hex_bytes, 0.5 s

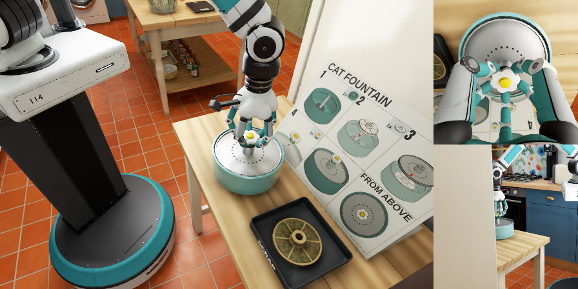R 95 438 463, 0 100 0, 59 0 81, 43, tips 0 -30 146, 27 -10 146, 16 24 146, -18 24 146, -30 -9 146. Base. Camera 573, 1 71 70, 100 -2 0

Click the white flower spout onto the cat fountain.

80280080A8008008008B88007198108EE7BD8078818AF80F7848B880F73E7BD811800800800
